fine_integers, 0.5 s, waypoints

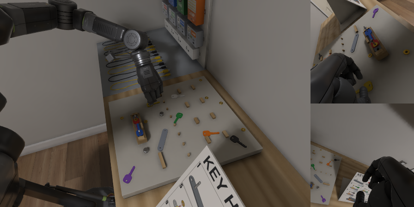R 298 46 563, 0 0 -100, 100 0 0, 11, tips 18 29 106, 17 65 108, 6 44 74, -10 40 66, -21 39 60. L 395 303 46, 0 0 -100, -32 95 0, 7, tips 17 -31 106, 18 -63 108, 6 -44 74, -10 -40 65, -22 -39 59. Base. Camera 472 -204 533, -8 71 -70, 99 -1 -12
29824,4596,56277,22213,22196,-65,1103,1755,2853,10635,1745,6528,10768,612,4385,7417,-1016,4001,6628,-2098,3909,6002,39531,30277,4645,5143,-30951,17,729,1724,-3096,10621,1774,-6274,10783,638,-4375,7408,-977,-3986,6547,-2159,-3903,5944,0,0,0

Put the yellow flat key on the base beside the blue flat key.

29806,4600,56279,22212,22197,-59,1121,1776,2781,10646,1729,6540,10772,606,4390,7482,-1026,4077,6589,-2043,3881,5986,39512,30301,1922,5146,-30948,9,1510,1725,-2610,10723,1676,-6752,10781,634,-4388,7432,-978,-3990,6561,-2078,-3906,5907,1,-10,-1
